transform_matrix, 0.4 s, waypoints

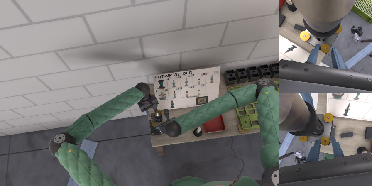R 559 12 211, 42 6 -91, 14 -99 0, 32. L 646 62 209, -42 -7 -91, -13 99 -1, 34. Camera 209 124 1621, 39 -2 -92, -32 -94 -11
right matrix: 0.897 0.143 0.417 0.559 0.129 -0.990 0.063 0.012 0.422 -0.003 -0.907 0.211; gripper: 0.032
left matrix: -0.900 -0.134 -0.416 0.646 -0.115 0.991 -0.069 0.062 0.421 -0.014 -0.907 0.209; gripper: 0.034

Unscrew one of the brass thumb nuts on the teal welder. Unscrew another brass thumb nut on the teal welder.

right matrix: 0.897 0.143 0.417 0.559 0.129 -0.990 0.063 0.012 0.422 -0.003 -0.907 0.210; gripper: 0.013
left matrix: -0.902 -0.133 -0.411 0.646 -0.116 0.991 -0.066 0.062 0.416 -0.011 -0.909 0.210; gripper: 0.013
